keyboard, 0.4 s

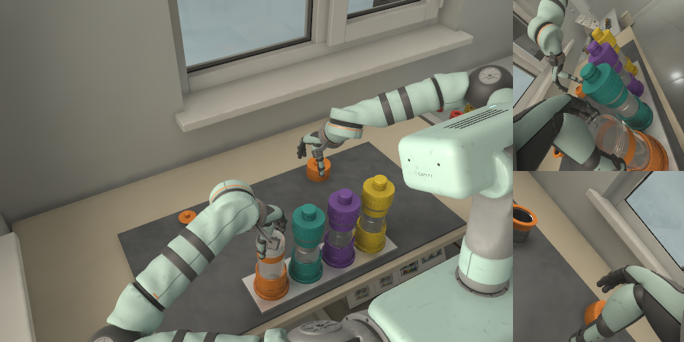R 121 756 912, 0 100 0, -52 0 86, 74, tips 13 -4 105, 18 83 105, 3 82 105. L 12 721 625, 2 100 -1, -51 1 -86, 55, tips 13 0 104, 18 -68 106, 4 -67 106. Base. Camera 886, -2 65 76, 100 3 0

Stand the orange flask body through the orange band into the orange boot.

R> x1 L> a1 r17 w1 z15 thumb 0 7 0 index 0 -10 0 middle 0 -11 0
